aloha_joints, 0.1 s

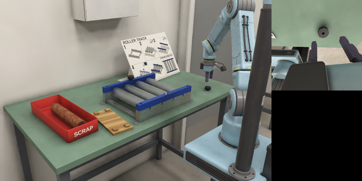R joints 46 27 13 113 -22 48 -55, 426 -266 74, -1 0 -100, 26 -97 0, 56. Torso joints 478. Base. Camera -399 951 589, 71 -59 -38, -64 -77 -1
[0.798, 0.464, 0.222, 1.978, -0.378, 0.837, -0.958, 0.78, 0.478, 0.000, 0.000, 0.000]

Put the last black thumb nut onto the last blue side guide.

[0.795, 0.482, 0.216, 1.990, -0.377, 0.800, -0.942, 0.78, 0.478, 0.000, 0.000, 0.000]
